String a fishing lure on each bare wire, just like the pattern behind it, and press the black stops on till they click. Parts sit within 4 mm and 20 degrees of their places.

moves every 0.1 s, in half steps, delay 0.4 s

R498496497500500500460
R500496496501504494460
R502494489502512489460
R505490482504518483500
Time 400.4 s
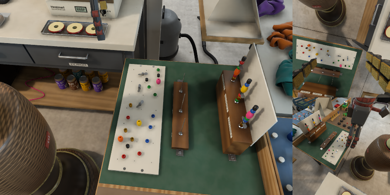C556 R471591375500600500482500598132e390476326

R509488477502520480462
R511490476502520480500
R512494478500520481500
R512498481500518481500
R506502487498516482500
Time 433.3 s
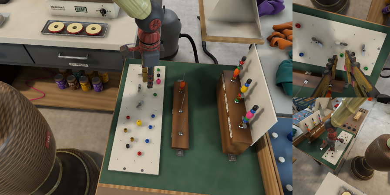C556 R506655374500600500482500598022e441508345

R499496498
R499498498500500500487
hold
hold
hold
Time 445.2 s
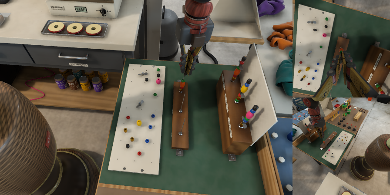C556 R537629368500600500598500521005e448509339

R498528497
R496518498
hold
R498498497
hold
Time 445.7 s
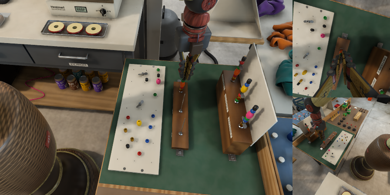C556 R537636368500600500598500521005e450512340

hold
R499496498500500500520
hold
hold
hold
hold
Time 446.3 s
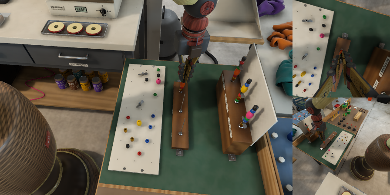C556 R537638368500600500598500521005e451513340

hold
hold
hold
R497496499
R496488505
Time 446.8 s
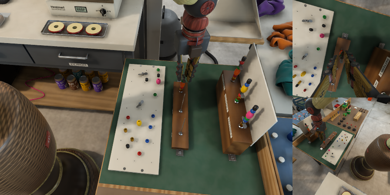C556 R537638368500600500598500521024e451513340

R496480512
R492478531
R482482542500500500496
R455494526500496500500
R429506496500492500500
R414516462500492500500
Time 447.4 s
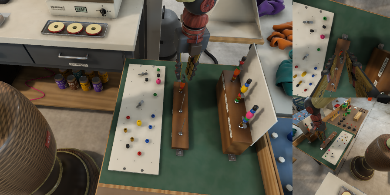C556 R537636369500600500598500521026e450512341

R416518442501492502500
R421524432501490502500
R426526431501490502500
R427526430499492503500
R427524430498492501500
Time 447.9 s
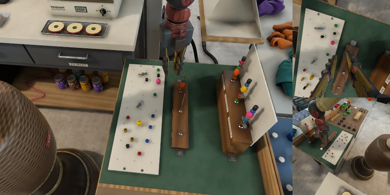C556 R523636372501600500597499525023e442506341

R426524428498490501500
R429524429500490500500
R438520440500490500500
R450516451498492501500
R465510468498494501500
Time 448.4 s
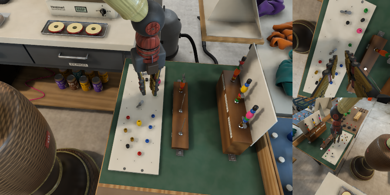C556 R503644354500600500594500533022e433499333

R474506478498494501500
R485502488
hold
hold
hold
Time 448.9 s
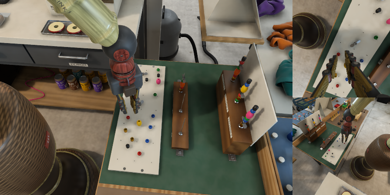C556 R489649340501600500591499541022e427496327

R499512498
R499526498
R499534498
R499530498
R499524498
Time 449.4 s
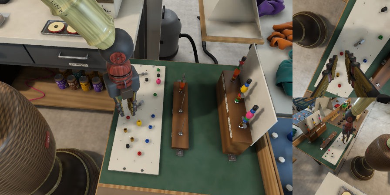C556 R487650339500600500591500542022e427495326

R498516497
hold
hold
R499496498
R499498498500500500487
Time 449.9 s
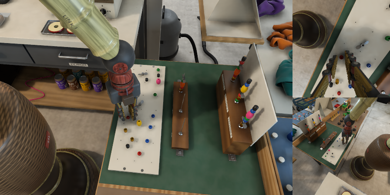C556 R487659339500600500591500542022e432500327

hold
hold
hold
hold
hold
R499488498
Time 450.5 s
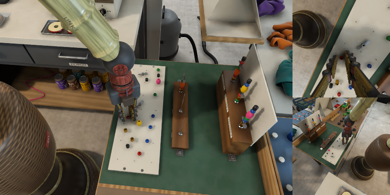C556 R487659339500600500591500542022e433501327

R499474498
R499458498
R496448498
R508436505500492500500
R526422514501476502500
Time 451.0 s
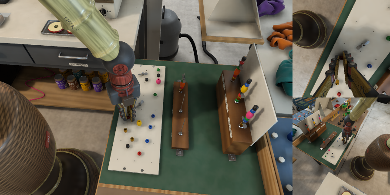C556 R487659339500600500591500542011e433500327

R550420527501464502500
R567432535500460500500
R576446542500460500500
R581456546500462500500
R583462549500462500500
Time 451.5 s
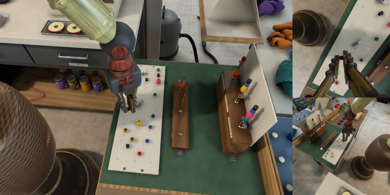C556 R489644340500600500587500549011e425493326

R584468546500460500500
R585472548502460499500
R585478548502462499500
R578484545502462499500
R566490536502462499500
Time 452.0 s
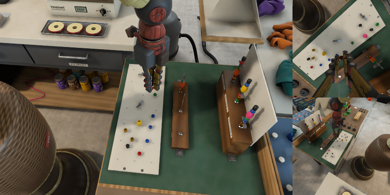C556 R510630352500600500564501577011e431495331

R550494527501464497500
R532496517501470497500
R518498510501482497500
R506496501502492499500
hold
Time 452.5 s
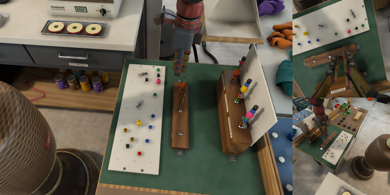C556 R532626365499600500532501595011e444505337

R498496497
hold
R499502498
R499510498
R498516497
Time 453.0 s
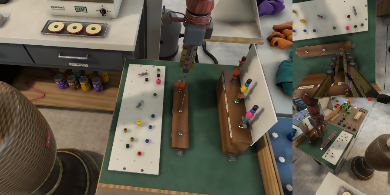C556 R537626368500600500517500599011e447508339

R498516497
R498516497
R497518499
R497520499
R499520498
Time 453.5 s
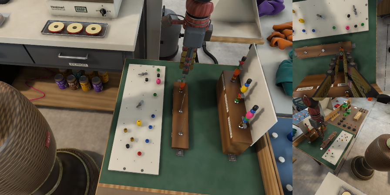C556 R537628368500600500517500599011e448509339

R498514497
R498506497
hold
hold
R498496497500500500511
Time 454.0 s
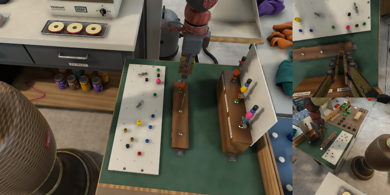C556 R537634368500600500517500599011e450512340

hold
hold
hold
hold
hold
R496496498
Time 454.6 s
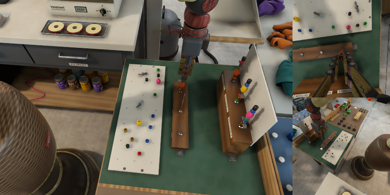C556 R537636368500600500517500599011e450512340

R488494500
R479494501
R463492505
R450494508500502500500
R449504528500516500500
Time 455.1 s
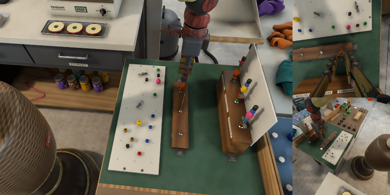C556 R537635368500600500517500599022e450512340

R455516548500528500500
R461528562500534500500
R466534566500536500500
R469538567500536500500
R471536566502536499500
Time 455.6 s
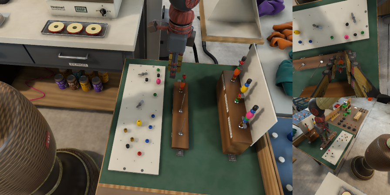C556 R526636372500600500525500597022e445508341

R474530557503536501500
R478522544503534501500
R485516529502528499500
R487510517502522499500
R494502509502514499500
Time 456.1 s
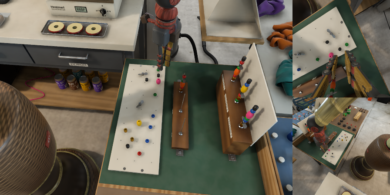C556 R518646391500600499555501584022e444512351

hold
hold
hold
R498512497
R496526498
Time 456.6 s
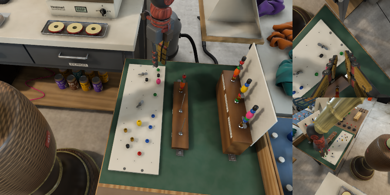C556 R516650397500600500571500570022e444515356

R496534498
R499530498
R498524497
R498514497
R499504498
hold
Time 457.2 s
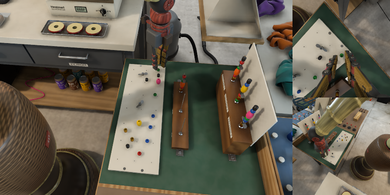C556 R515655397500600500571500571022e445517357

hold
R499496498500500500487
hold
hold
hold
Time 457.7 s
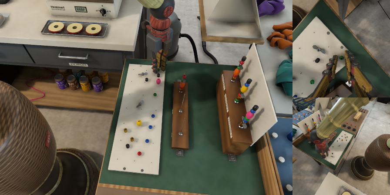C556 R515659397500600500571500571022e447520358

hold
hold
R498494497
R498482497
R498466497500498500500
R500442493500490500500
